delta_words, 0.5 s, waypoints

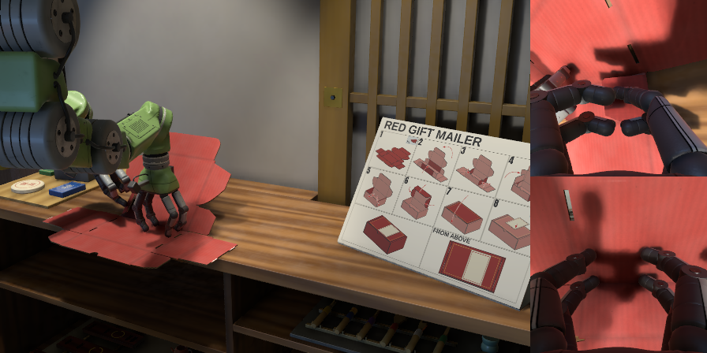R -252 555 1351, 1 100 2, -87 -1 50, 50, tips 19 -33 147, 18 33 146, -18 33 146, -18 -33 146. L -359 524 1440, 43 90 -12, -42 31 85, 0, tips 0 -1 146, 18 -11 108, -18 -11 108, -18 11 108. Base. Camera 572, 0 31 95, 100 2 0

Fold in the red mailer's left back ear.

R left 1 down 14 near 7 tipaway 0 open 9t500494500i500503502m500501500r500500501 L right 15 down 7 away 1 tipaway 3 ccw 5 tipright 1t500500500i500500500m500499500r500500500
